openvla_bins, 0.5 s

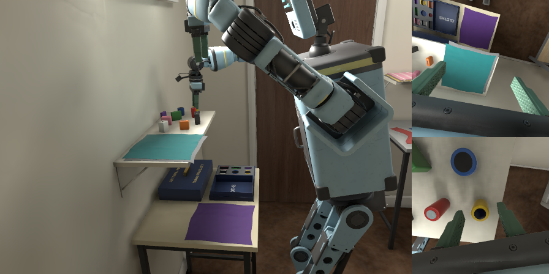R -53 -161 1523, -1 94 33, -17 -33 93, 55. L -12 -259 963, 7 93 35, -17 36 -92, 110. Base. Camera 751, -8 -93 -35

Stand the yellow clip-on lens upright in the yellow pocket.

129 133 130 128 128 128 127 128 128 128 128 128 128 255 128 128 128
